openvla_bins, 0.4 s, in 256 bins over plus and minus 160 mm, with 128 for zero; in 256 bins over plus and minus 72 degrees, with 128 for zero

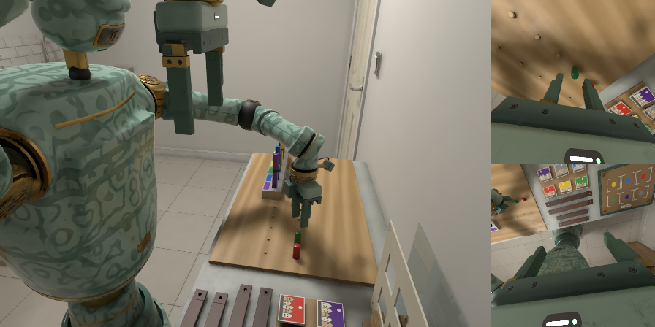R -56 -70 407, 0 90 43, -20 43 -88, 110. L 144 144 845, 1 90 44, 32 41 -85, 38. Base. Camera 590, -1 -90 -43

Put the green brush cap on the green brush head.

128 128 128 128 128 128 255 129 139 127 128 128 128 88 128 128 128
